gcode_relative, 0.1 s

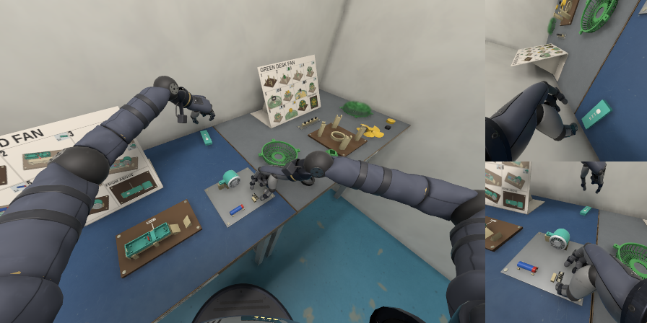R 447 -68 27, -27 42 -86, 84 54 0, 23, tips 15 20 124, 15 74 126, 6 43 75, -10 40 67, -22 39 60. L 766 142 120, 43 16 -89, -35 94 0, 29, tips 15 -16 124, 15 -77 125, 6 -44 74, -10 -40 66, -22 -39 59. Base. Camera 131 -3 503, 70 -3 -72, -4 -100 0

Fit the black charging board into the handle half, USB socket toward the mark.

T1 G91 G1 X-0.6 Y1.2 Z-2.3 A0.0 B0.0 C0.0 S22.9
T2 G91 G1 X0.0 Y0.0 Z0.0 A0.0 B0.0 C0.0 S29.2
